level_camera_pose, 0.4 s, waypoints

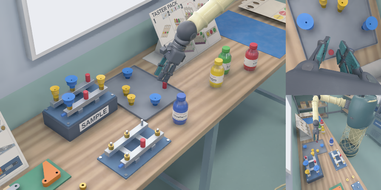R 88 1119 1584, -43 90 -12, -26 0 97, 31. Camera 1996, 0 61 79, 100 0 0
R522780646457590488474500597031

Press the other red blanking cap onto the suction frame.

R522781646457590488474500597031
